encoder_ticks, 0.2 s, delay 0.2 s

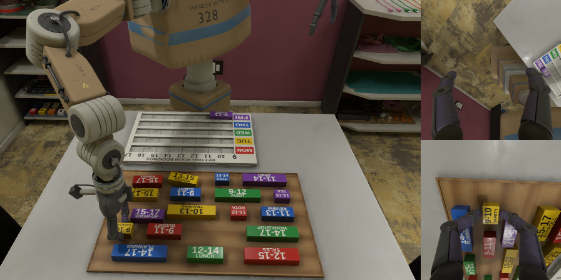R joints 94 73 -119 73 -64 8 -39, 316 -600 29, 0 0 -100, -65 76 0, 28, tips 0 -23 145, 0 22 146. L joints 139 33 -114 117 -75 36 -99, 339 240 292, 0 0 -100, 0 -100 0, 126, tips 0 75 146, 0 -74 147. Torso joints 466. Base. Camera 772 -804 661, -52 58 -63, 75 67 0
3117,2884,689,2880,1323,2141,1607,28,0,-23,145,0,22,146,3625,2420,751,3379,1192,2455,918,126,0,75,146,0,-74,147,466,0,0,2048

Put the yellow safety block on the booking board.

3163,2903,705,2908,1265,2126,1606,10,0,-9,141,0,1,139,3625,2420,751,3380,1192,2455,918,126,0,75,146,0,-74,147,466,0,0,2048
